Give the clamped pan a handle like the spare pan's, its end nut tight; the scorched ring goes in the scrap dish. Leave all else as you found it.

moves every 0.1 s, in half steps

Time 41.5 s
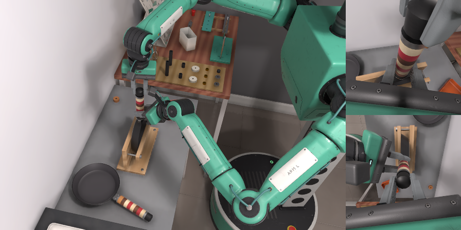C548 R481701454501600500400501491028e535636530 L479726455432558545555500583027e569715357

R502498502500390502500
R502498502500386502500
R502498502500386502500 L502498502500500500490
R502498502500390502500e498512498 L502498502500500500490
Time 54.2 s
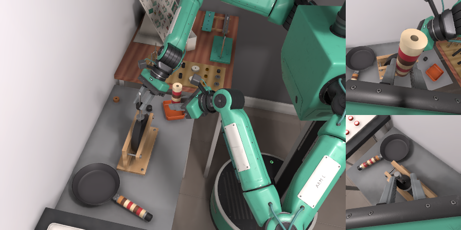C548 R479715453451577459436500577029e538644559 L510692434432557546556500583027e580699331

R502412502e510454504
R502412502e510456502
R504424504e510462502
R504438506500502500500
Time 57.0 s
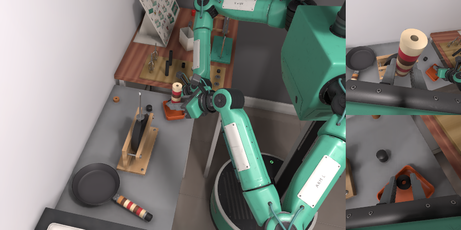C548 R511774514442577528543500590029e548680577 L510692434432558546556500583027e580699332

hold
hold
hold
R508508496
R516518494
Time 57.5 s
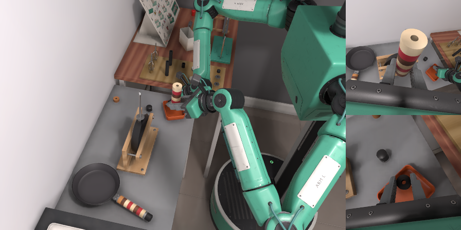C548 R511774514442577527543500590029e548681576 L510692434432558546556500583027e580699332

R514530494e496518484
R508538496
R504534498
R502520500
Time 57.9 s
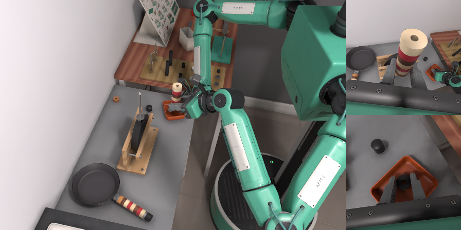C548 R513782513442577528543500590029e548686574 L510692434432558546556500583027e580699332

R502508500
hold
hold
hold
R502502502500500500510
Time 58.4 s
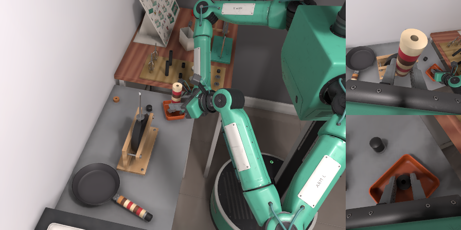C548 R513783513442576528543500590028e548686573 L510692434432558546556500583027e580699332

R502502502500500500509
hold
hold
R502488500
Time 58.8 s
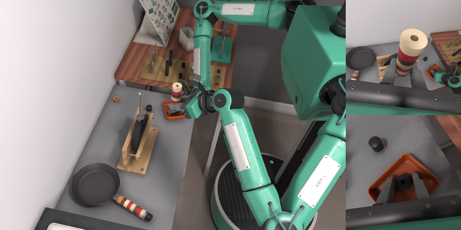C548 R513784513442577528543500590037e548687573 L510692434432558546556500583027e580699332

R502476500
R500462500
R498448500e496466512
R486448504500498500500e496462510
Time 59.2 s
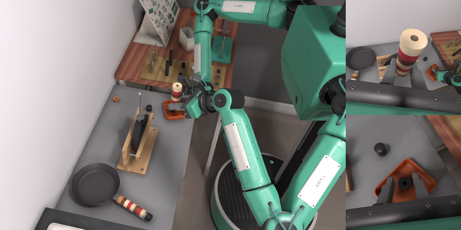C548 R512776513442577527543500590037e548682575 L510692434432558546556500583027e580699332

R468464508e498470510
R446486510500496500500e498482504
R424502515500492500500e496486498
R408508519500492500500e494488494
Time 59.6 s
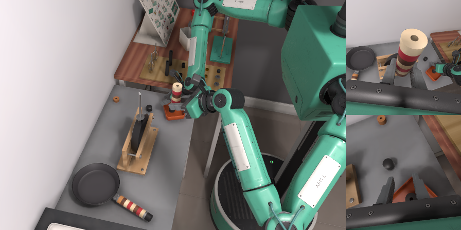C548 R503772515441577526540500592037e547677577 L510692434432558546556500583027e580699332

R402510519500492500500e492494488
R400508519500490500509e492498486
R400504519500488502500e490498482
R400500519498488502500e490496482
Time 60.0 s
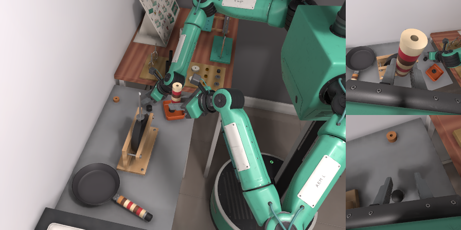C548 R478774519440577521533499594046e545675574 L510692434432558546556500583027e580699332

R400494521498488500500e488498478
R402490519500488500500e486496472
R406486519500488502500e484498468
R418492517500490502500e486504466
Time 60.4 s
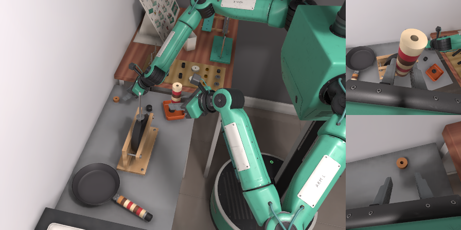C548 R456773524438577516524500597046e542674569 L510692434432558546556500583027e580699332

R436502514500492500500
R458514508500494500500
R478522506
R490518502
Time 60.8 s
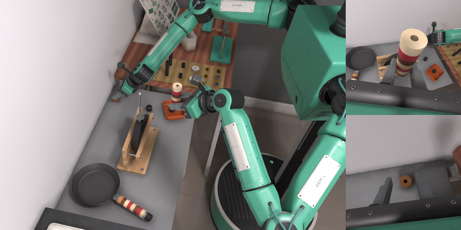C548 R445776526437577513520500598046e541678563 L510692434432558546556500583027e580699332

R498508502
hold
hold
hold
hold
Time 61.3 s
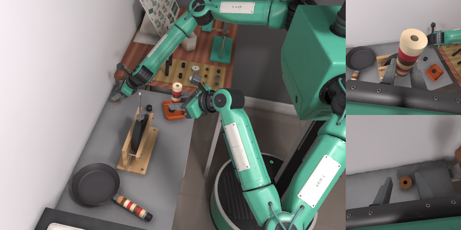C548 R445777526437577513520500598046e541679562 L510692434432558546556500583027e580699331

R500504500
R498512502
R500520502
R500522502
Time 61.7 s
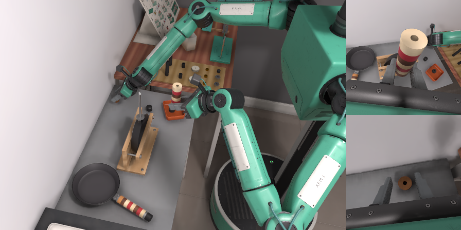C548 R444781526437577513520500598046e541681561 L510692434432558546556500583027e580699331

R500520502
R502514502
hold
R502500500
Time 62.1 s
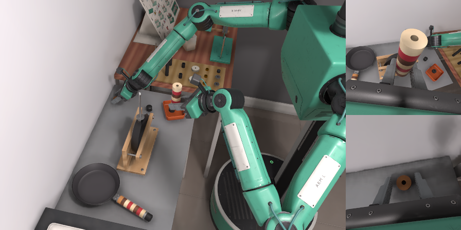C548 R444784526437577513520500598046e541684559 L510692434432558546556500583027e580699332

R502498500
R504498500500500500460
R502498500500500500460
R502498500500500500466
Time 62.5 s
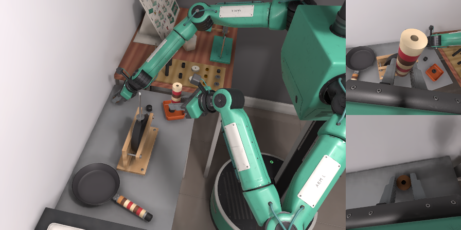C548 R444784526437577513520500598029e541684559 L510692434432558546556500583027e580699332

hold
R502490502
R502476502
R504452498500498500500e496466512
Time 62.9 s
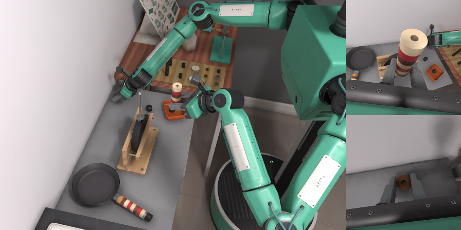C548 R444782526437577513520500598029e541683560 L510692434432558546556500583027e580699332

R508424492500496500500e496444522
R516408480500492500500e500436530
R526404464500484500500e504434532
R534406452500478500500e506438530
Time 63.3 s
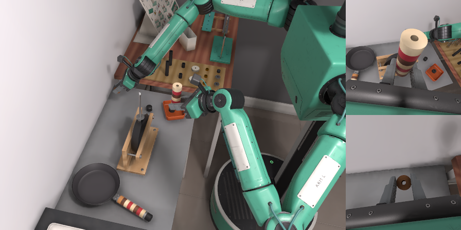C548 R448761520436576507511500599029e541669567 L510692434432558546556500583027e580699331

R538408446500476500500e506436522
R538410442500476500500
R538408440500474500500
R540412442500474498500
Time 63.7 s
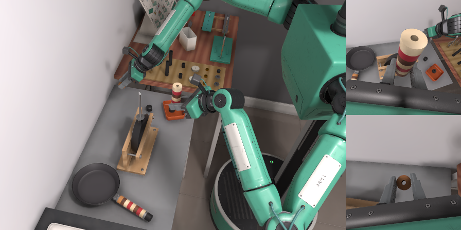C548 R456741508436576495492500600029e543655573 L510692434432558546556500583027e581699331

R538410442498474498500e508442506
R538410440500474500500e508440500
R538412438500474500500e506444494
R538414432500472500500e504446488
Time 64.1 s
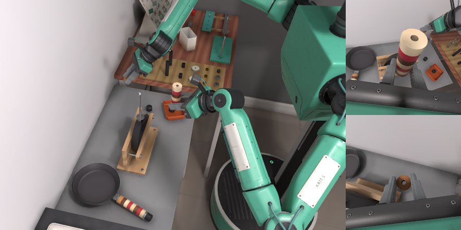C548 R464722494438577482472500596029e546642574 L510692434432558546556500583027e580699332

R537420426500472500500e502452484
R535426422500472500500e500458478
R535428416500470500500e498460472
R533432414500470500500e494466466
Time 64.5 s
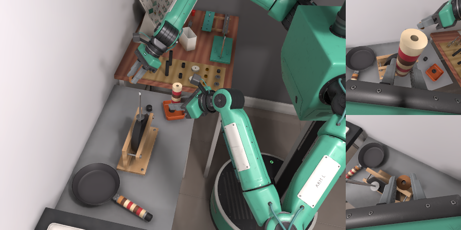C548 R471706476444577469452499588029e546631570 L510692434432558546556500583027e580699332

R531434412498470500500e492470462
R531440414498472500500
R529444420500474500500
R524458434500478500500
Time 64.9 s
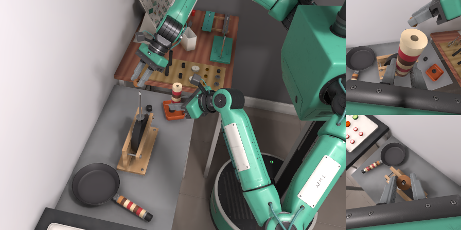C548 R477694458451577458435500576029e545625562 L510692434432558546556500583027e580699332

R518478454500484500500
R512500476500490500500
R506514490
R504516498
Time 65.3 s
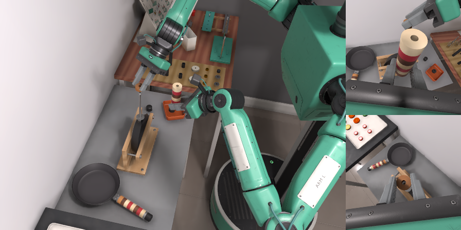C548 R479694453454577455430500572029e543626559 L510692434432558546556500583027e580699332

R502508502498500500500
R502500502
hold
hold
R504502500e498498492
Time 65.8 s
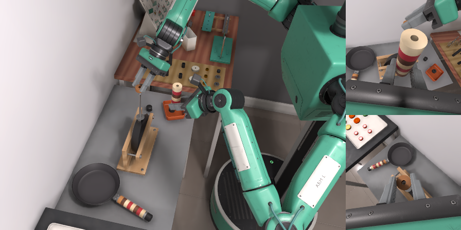C548 R479695453454577455430500571029e543627559 L510692434432557546556500583027e580699332

R504508498
R504514498
R502520502
R502524502
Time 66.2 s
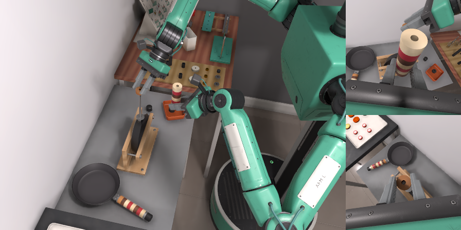C548 R479698452454577455430500571029e542627558 L510692434432557546556500583027e580699332

R502530502
R502540502
R502554502
R502564502e486534486
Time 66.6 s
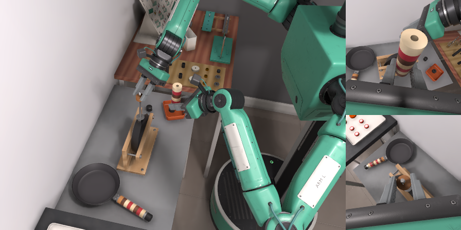C548 R479708452454577455430500571029e540633557 L510692434432558546556500583027e580699332

R502568502
R502570502
R504566500
R504556502e490536488
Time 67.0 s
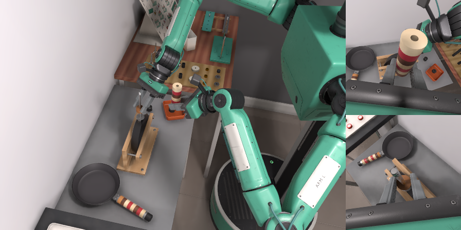C548 R479723452454577455430501571029e538642556 L510692434432558546556500583027e580699332

R502544502
R502528502
R502516502
hold
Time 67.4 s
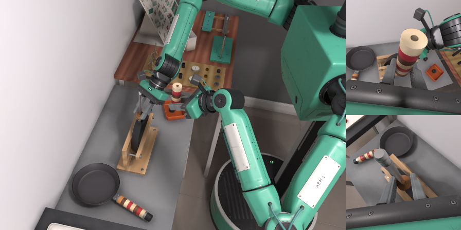C548 R479730452454576455430500571029e537646555 L510692434432558546556500583027e580699332

R504502502500500500516
hold
hold
hold
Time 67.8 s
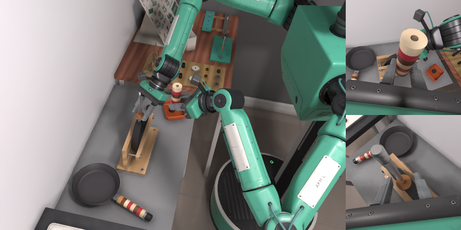C548 R479731452454577455430501571045e537647555 L510692434432558546556500583027e580699332

R504494502
R510490508
R520484518
R532472532502502500500
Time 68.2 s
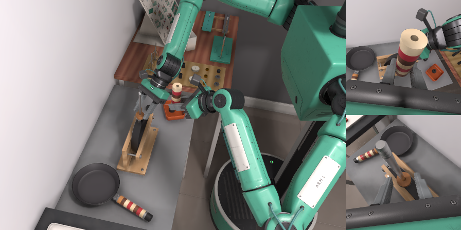C548 R481729454454576455430500571045e538646557 L510692434432557546556500583027e580699332

R538462544502506498500
R524450544506520492500e516454522
R506442540512534486500e510440494
R492434534514544480500e506438476
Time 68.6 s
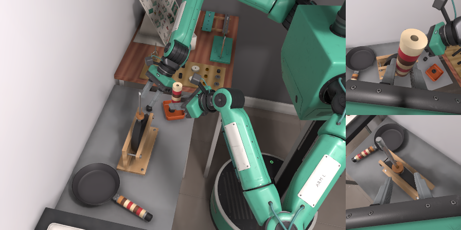C548 R486719463453581465441500581045e541636562 L510692434432558546556500583027e580699332

R484432530514552476500e504444466
R482430526512554474500e500454456
R488432518508554474510e498464454
R492436506506554474500e496470446
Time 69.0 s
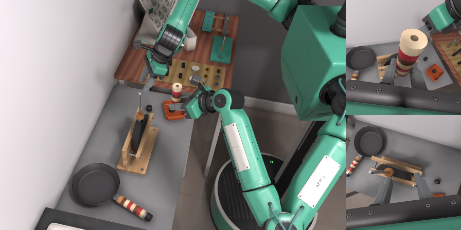C548 R482704469461591490478501597054e542625555 L510692434432558546556500583027e580699332

R494440492504554472500e492478436
R496444478500554472500
R498448468498552474500
R500452460496552474500
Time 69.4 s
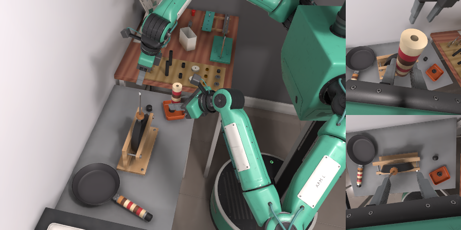C548 R481692464480598503519501598055e541621541 L510692434432558546556500583027e580699332

R502456456492552474500
R502462458490546478500
R502470466492538484500
R502486480494524490500
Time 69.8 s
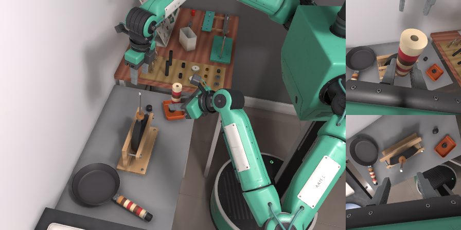C548 R481684455498600501551500586055e539622529 L510692434432558546556500583027e580699332

R502502492496512496500
R502506500498504498500
hold
hold
